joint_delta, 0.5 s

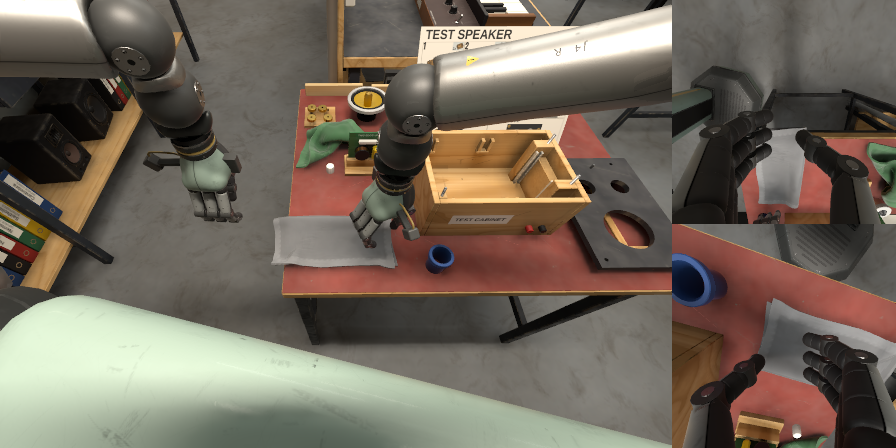R joints 109 9 -115 107 -64 12 61, 449 -2 884, 0 0 -100, -58 81 0, 43, tips 0 -31 145, 23 30 147, 0 30 147, -23 30 147. L joints 125 61 -123 132 -78 11 -13, 401 299 940, 0 0 -100, 99 17 0, 26, tips 0 23 145, 23 -21 147, 0 -21 147, -23 -21 147. Torso joints 691. Base. Camera 122 17 1404, 52 12 -85, 23 -97 0

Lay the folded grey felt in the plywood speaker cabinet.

R449490490460501461665500t500501500i500499500m500499500r500499500 L558515456458484529432499t500500500i500500500m500499500r500500500 B500500500
